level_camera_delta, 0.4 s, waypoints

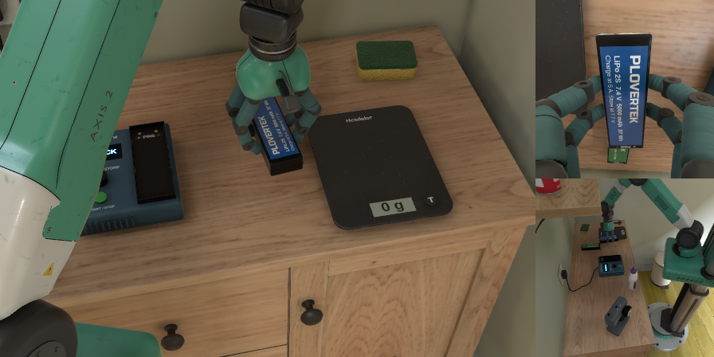R -1 727 718, 0 100 0, -95 0 -30, 40, tips 18 -27 146, 18 28 146, -18 28 146, -18 -28 146. Camera 805, -1 75 66, 100 1 0

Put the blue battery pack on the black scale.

R599501507500509500485t500530487i500457479m500457479r500541480
